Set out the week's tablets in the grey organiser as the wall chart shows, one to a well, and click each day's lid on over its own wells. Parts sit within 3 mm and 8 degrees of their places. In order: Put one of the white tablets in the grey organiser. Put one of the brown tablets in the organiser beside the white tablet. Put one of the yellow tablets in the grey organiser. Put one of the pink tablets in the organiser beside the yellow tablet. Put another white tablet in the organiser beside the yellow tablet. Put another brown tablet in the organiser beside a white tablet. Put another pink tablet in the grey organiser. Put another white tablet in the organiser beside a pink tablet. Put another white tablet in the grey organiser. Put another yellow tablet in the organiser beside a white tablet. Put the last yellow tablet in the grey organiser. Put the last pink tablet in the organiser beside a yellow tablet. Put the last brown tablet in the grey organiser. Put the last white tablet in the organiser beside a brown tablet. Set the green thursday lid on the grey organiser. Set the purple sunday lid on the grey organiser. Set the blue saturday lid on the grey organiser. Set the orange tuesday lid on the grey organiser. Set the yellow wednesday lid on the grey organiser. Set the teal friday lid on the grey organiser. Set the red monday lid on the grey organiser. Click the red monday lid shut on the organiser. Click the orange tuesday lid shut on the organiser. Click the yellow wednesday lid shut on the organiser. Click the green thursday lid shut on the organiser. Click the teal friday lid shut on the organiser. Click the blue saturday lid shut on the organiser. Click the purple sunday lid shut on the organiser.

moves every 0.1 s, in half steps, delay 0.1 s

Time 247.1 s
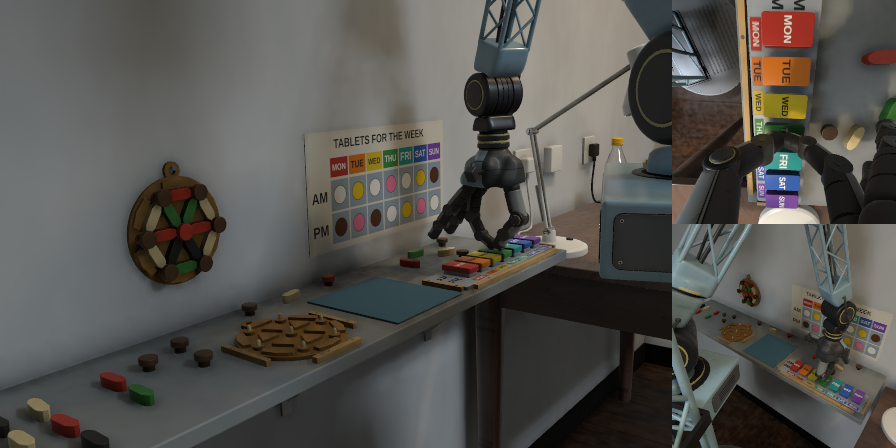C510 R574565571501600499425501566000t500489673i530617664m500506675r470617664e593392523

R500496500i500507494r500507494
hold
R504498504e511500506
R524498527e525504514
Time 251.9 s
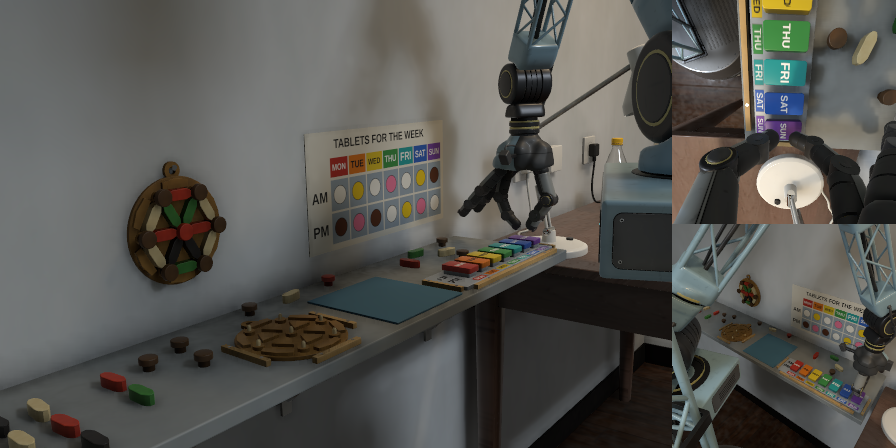C510 R595561596500600500425500566015t500480676i530625657m500518678r470625657e608397532

R516434456t500488500m500512500
R520430441t500488500m500512500
R520430435t500488500m500511500
R520438438t500488500m500511500
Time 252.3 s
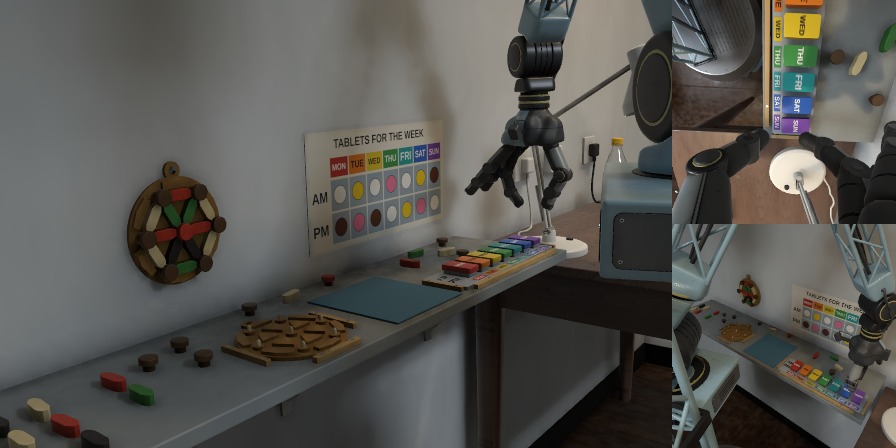C510 R598548587500600501425500566042t500467676i530625657m500532678r470625657e611387517

R516462453t500488500m500511500
R511486469t500488500m500512500
hold
R501502496
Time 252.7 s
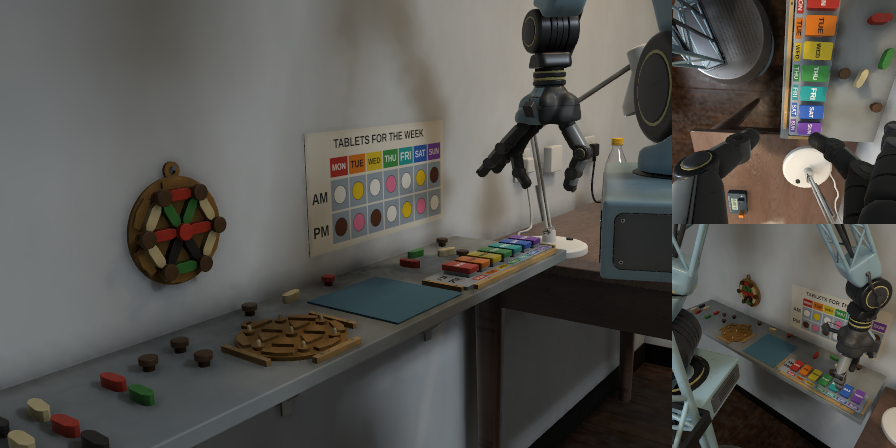C510 R602539577500600501425500566069t500453676i530625657m500546678r470625657e612381504

hold
hold
Rt500499500
hold
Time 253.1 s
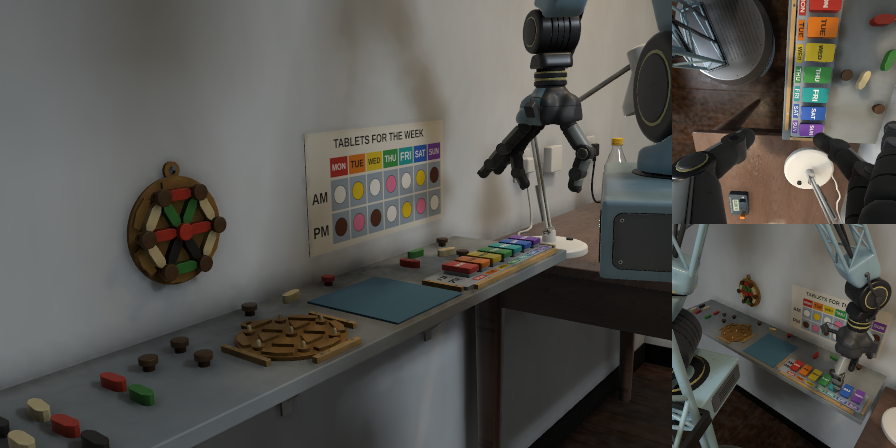C510 R602539576500600500425500566079t500448676i530625657m500550678r470625657e612381504

hold
hold
hold
hold
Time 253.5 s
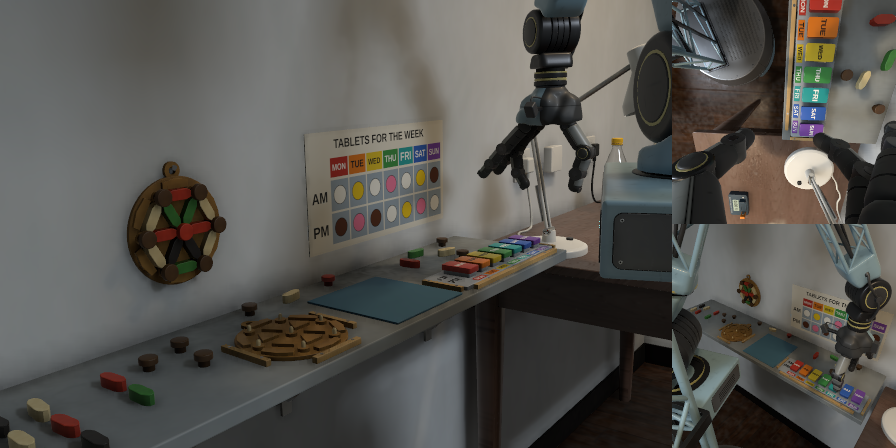C510 R602539576500600500425500566079t500448676i530625657m500550678r470625657e612381504

hold
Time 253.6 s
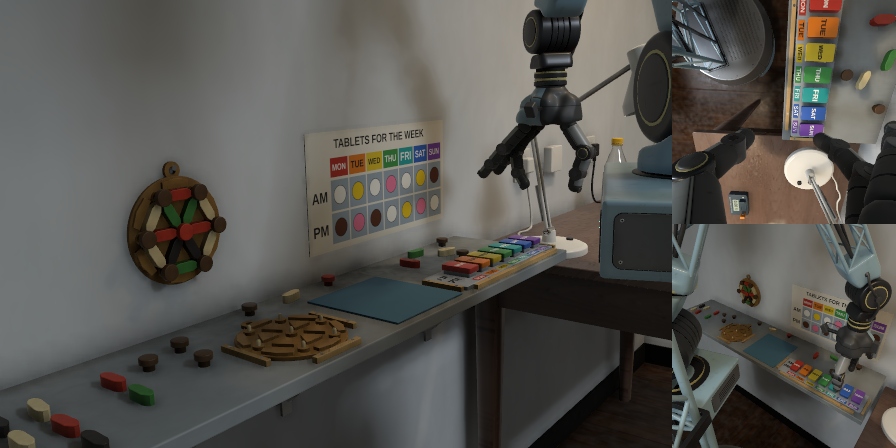C510 R602539576500600500425500566079t500448676i530625657m500550678r470625657e612381504

hold
hold
hold
hold
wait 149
done
